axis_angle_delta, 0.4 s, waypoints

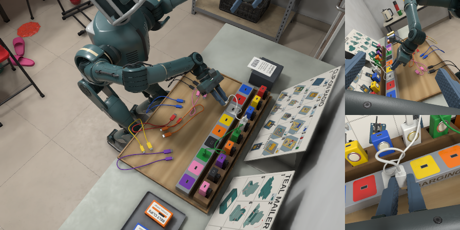R 579 -36 87, 83 -16 -54, -18 -98 1, 15. L 477 287 305, -7 -98 -19, -77 18 -61, 110. Base. Camera 774 -768 1081, -29 47 -84, 85 52 0

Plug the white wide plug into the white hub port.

right position: 2.9 0.8 -0.1; rotation: -0.05 -0.75 0.66 14.9; gripper: 0.0
left position: 0.0 0.0 0.0; rotation: -0.54 0.75 0.37 0.1
base: 0.0 0.0 0.0
